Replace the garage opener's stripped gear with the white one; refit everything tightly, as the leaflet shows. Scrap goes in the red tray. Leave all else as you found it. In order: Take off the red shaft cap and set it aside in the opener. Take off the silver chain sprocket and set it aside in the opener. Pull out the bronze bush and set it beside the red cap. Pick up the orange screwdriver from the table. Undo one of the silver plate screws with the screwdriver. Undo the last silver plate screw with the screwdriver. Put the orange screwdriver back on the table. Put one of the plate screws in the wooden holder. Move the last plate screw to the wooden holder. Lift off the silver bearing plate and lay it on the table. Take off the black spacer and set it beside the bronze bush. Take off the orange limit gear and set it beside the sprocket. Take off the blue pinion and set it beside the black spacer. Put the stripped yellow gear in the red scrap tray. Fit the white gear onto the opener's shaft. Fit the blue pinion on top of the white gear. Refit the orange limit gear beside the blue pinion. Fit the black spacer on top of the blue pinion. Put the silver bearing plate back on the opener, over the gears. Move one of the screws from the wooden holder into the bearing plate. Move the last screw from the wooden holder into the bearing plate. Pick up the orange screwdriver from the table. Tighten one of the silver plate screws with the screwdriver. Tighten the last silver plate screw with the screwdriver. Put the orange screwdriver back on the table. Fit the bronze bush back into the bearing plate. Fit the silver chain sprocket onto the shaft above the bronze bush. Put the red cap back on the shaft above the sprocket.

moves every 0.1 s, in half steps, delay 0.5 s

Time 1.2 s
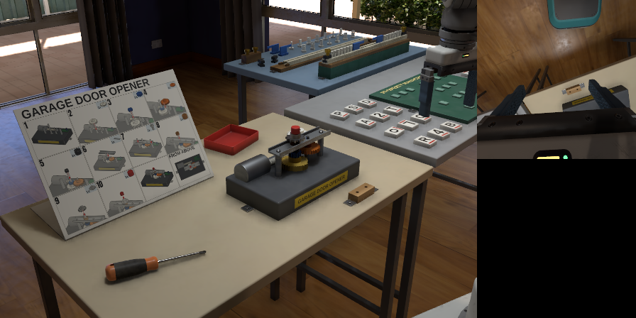C526 R598595497500600499410500457110e596507408

hold
B503500500
B510500501
B519500502
B527500503
B535500505
B542500507
B547501508
B551501509
B552501508
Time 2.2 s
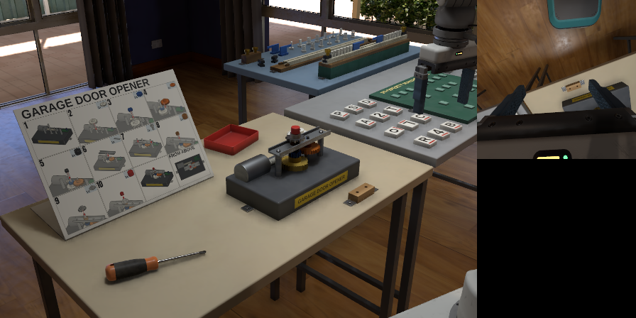C526 R595595503500600499410500457110e593507415

B550501508
B547501508
B543501506
B537502504
B529502503
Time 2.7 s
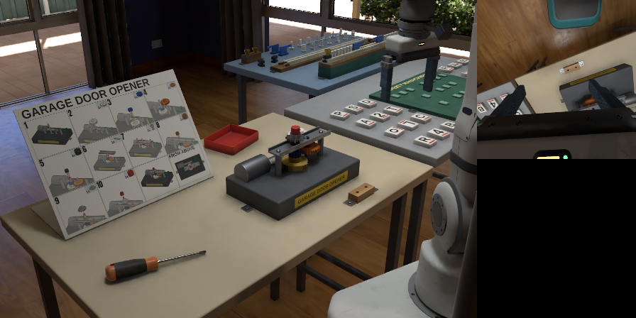C526 R582595526500600499411500455110e581507437

B520502500
B510502497
hold
hold
hold
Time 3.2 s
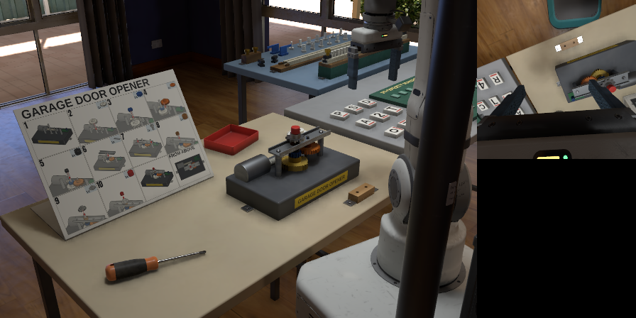C526 R570595545500600499412500453110e571507456

R493486501500498500460 B500500500
R483474497500494500460
R460486494500492500460
R439508491500490500460
R421530490500488500460
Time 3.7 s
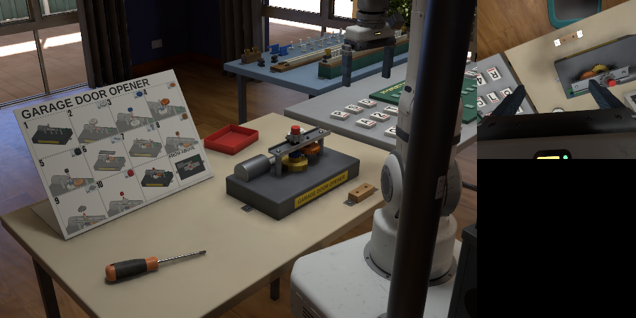C526 R569595547500600499412500453110e570507459

R411542487500486500460
R407546487501484503463
R406546489501484503500
R407546487501486503500
R413546488500486500500
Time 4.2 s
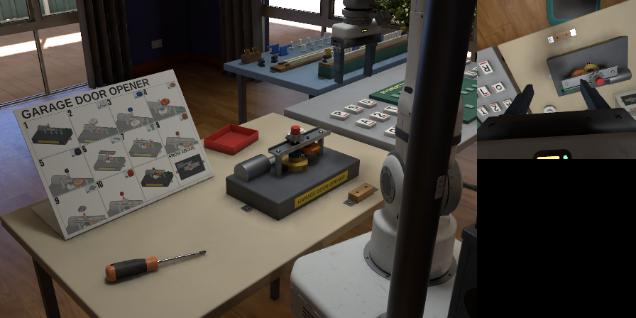C526 R556595545501600499416500446071e569507458

R434542491500488500500
R457536495499492502500
R480520498501496503500
R494506499
hold
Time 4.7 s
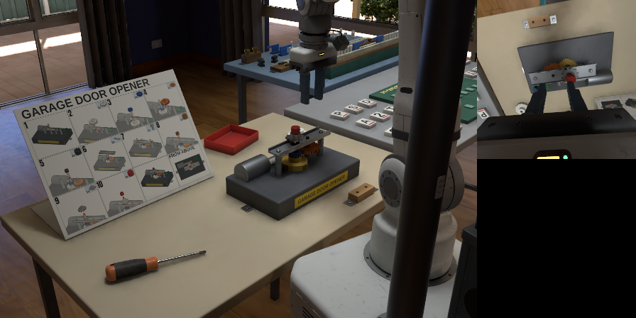C526 R532607542501600500424501435034e563508464

hold
R504524497
R507548495
R505554496
R501542498
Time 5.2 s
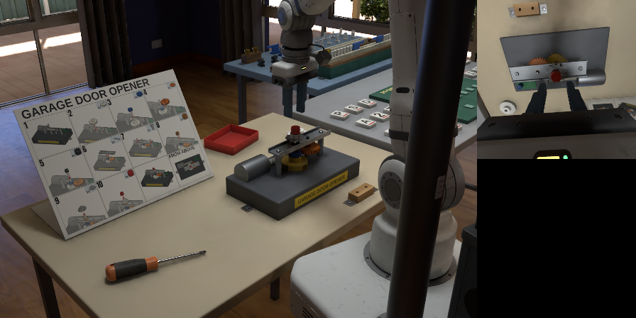C526 R526612541500600500427500432034e561509467

R500524500
hold
hold
R500500500500500500477
R500500500
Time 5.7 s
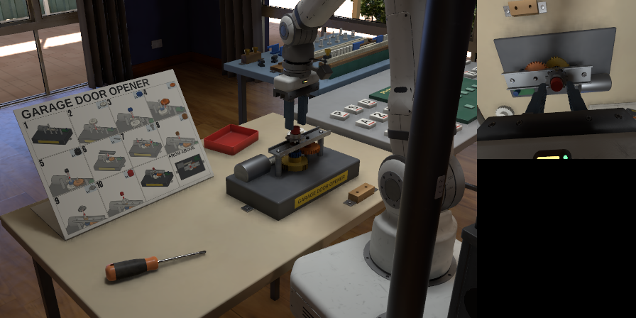C526 R527622540500600500427500432034e559510471

hold
hold
hold
hold
hold
hold
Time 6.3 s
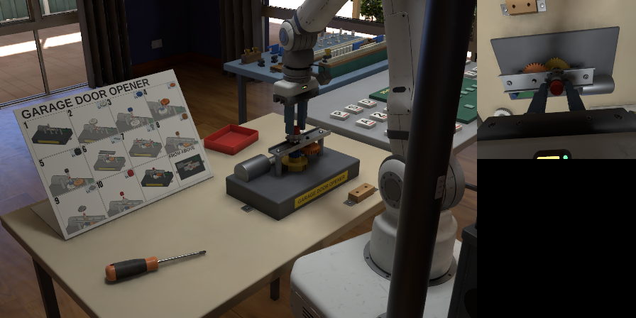C526 R527623540500600500427500432022e559510471

R502468501
R501440498
R498436492
R494460483
R485494469
R480522450
R473542437
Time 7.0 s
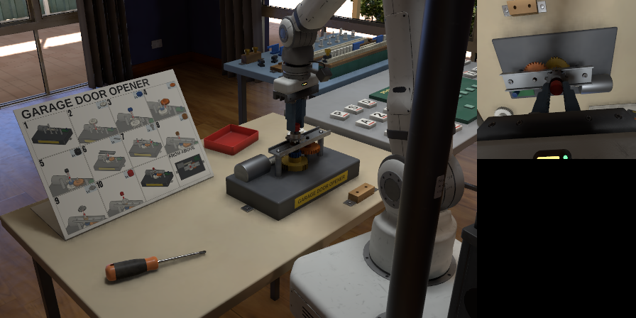C526 R527617541500600500427500432021e561509468

R472554432
R469560428
R469560428
R469560428
R472562432
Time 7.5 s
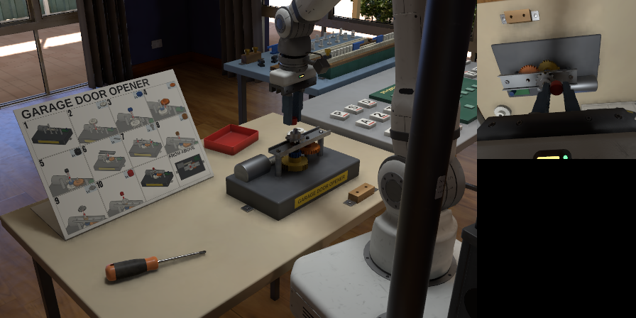C526 R522617530500600500427501432021e562508462

R478568449
R486570467
R493560484
R498544495499500502513
R500524500
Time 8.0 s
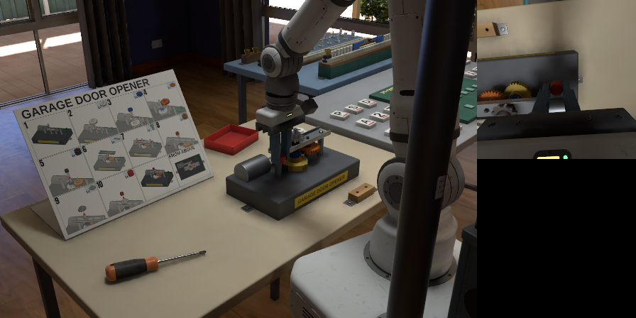C526 R514633511501600501427501432021e558508461

hold
R500500500
hold
R500500500
hold
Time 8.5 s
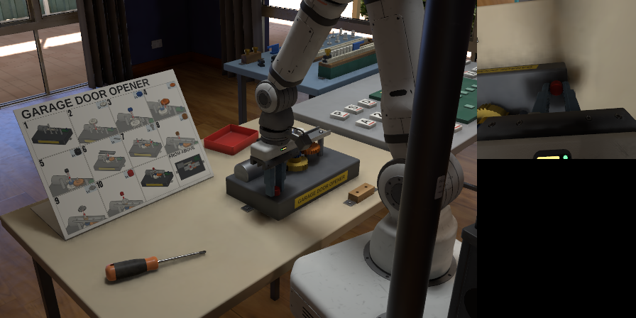C526 R513647507500600500427500432024e550511469

hold
R500484500
R502464501500500500503
R507442513
R513430530
R524430557
R532436575
R537442582
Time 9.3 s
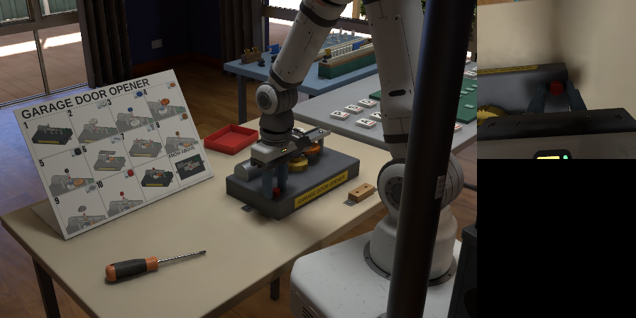C526 R513645507500600500427500432034e552510466

R537444582
R536452584501500498500
R532466582
R525496562
R515524538
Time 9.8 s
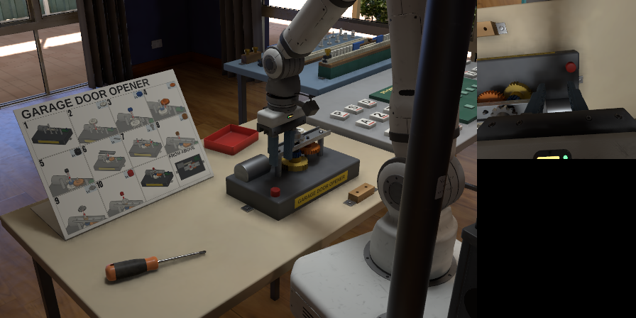C526 R518628520499600500427499432037e560508462

R506536517
R502534505
R500520500
hold
hold
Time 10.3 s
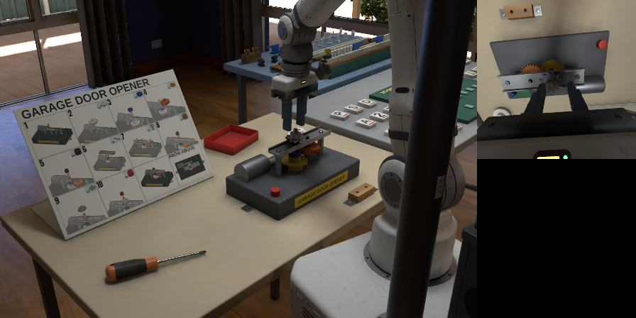C526 R526620539500600499427499432037e560510470

R501500498500500500477
hold
R500500500
hold
hold
hold
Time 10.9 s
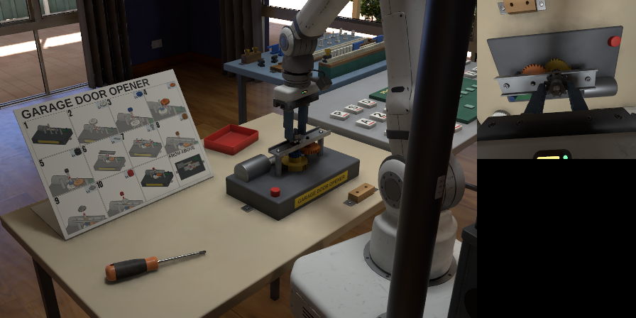C526 R527626541500600500427500432037e558511473

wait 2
R500478500
R500454500
R500434500
R502424501
R512440502
R524472506
